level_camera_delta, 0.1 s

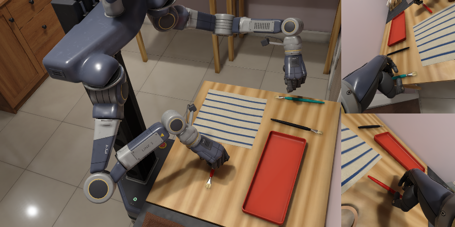R -7 994 656, 0 100 0, 94 0 -34, 9, tips 17 29 106, 18 63 107, 6 44 74, -10 40 65, -21 39 59. L 314 976 959, -1 100 0, 5 0 100, 9, tips 17 -29 105, 18 -63 106, 6 -43 74, -10 -40 66, -22 -39 59. Base. Camera 1027, -12 73 67, 99 16 0

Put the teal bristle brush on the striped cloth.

R500500500500500500503t500499500i500503500m500500501r500500501l500500501 L518510486500518499502t500501501i499497501m500500500r500500501l500500500 B500500500
